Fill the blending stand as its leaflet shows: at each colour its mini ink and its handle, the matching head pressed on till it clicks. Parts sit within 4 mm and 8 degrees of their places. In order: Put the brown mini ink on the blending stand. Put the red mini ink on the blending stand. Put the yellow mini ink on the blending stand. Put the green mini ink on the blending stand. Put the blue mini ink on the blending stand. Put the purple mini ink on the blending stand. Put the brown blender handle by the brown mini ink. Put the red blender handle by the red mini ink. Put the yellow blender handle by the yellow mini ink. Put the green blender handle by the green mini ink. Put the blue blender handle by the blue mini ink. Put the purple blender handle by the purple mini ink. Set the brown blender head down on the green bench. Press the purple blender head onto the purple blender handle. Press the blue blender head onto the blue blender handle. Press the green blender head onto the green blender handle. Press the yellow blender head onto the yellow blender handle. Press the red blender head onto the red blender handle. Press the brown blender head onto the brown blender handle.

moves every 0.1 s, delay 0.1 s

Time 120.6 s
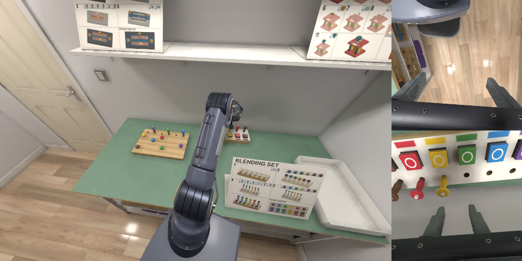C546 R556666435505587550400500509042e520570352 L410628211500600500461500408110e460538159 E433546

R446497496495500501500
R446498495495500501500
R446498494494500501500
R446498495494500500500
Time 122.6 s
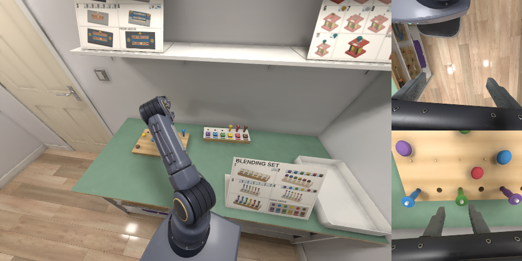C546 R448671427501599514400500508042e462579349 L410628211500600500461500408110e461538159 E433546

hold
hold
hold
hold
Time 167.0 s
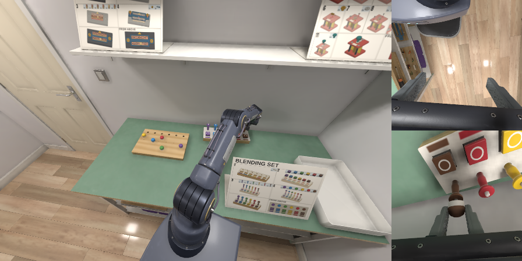C546 R599673434516588545406500534029e541592353 L410628211500600500461500408110e460538159 E433546

R499490499
R499489500
R500492499
R500495499
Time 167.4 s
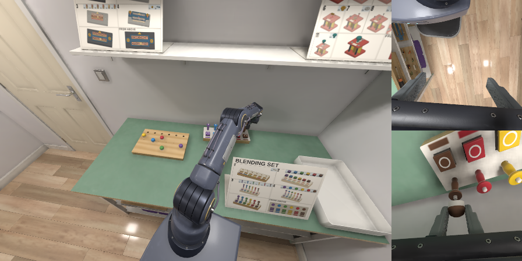C546 R598670434516589544406500534029e540590353 L410628211500600500461500408110e460538159 E433546

hold
hold
R500499499501500500500
R500497500503500499500
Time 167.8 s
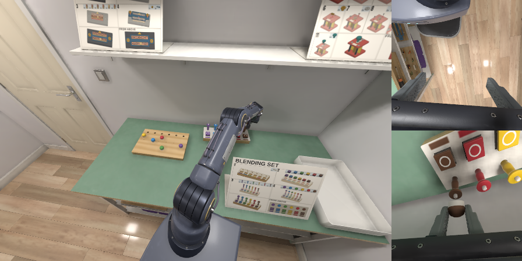C546 R598669434516588544406500534029e540590353 L410628210500600500461500408110e460538159 E433546

R500495500506500498500
R500492501510500496500
R500491500513500495500
R500493498515500495500
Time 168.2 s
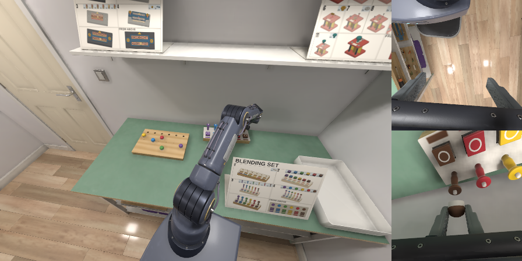C546 R599667434520581555406500534029e541583350 L410628210500600500461500408110e460538159 E433546

R500497497515500495500
R500501498514500495500
R500503500512499495500
R500505500510499496500
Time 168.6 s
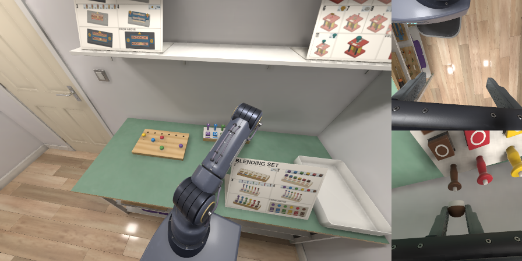C546 R599667434525567570406500534029e552580340 L410628211500600500461500408110e460538159 E433546

R499506500508500497500
R500502500506500498500
hold
hold
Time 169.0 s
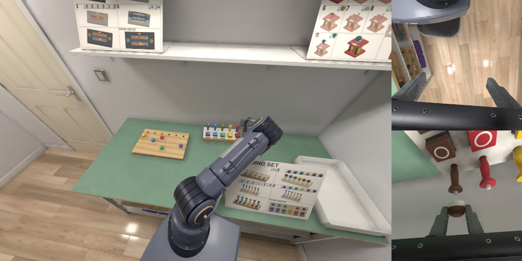C546 R599669434527560575406500534029e564587330 L410628211500600500461500408110e459538159 E433546

hold
hold
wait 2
R500501501
R500503502
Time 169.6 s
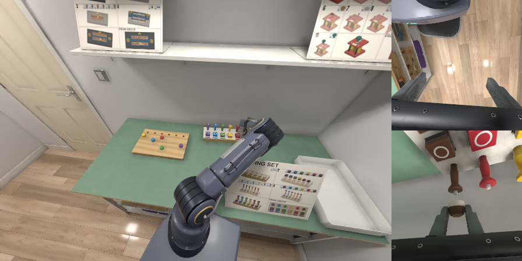C546 R599669434527560576406500534029e564587331 L410628211500600500461500408110e460538159 E433546

R499504502
R500503500
R500503499
R500504499
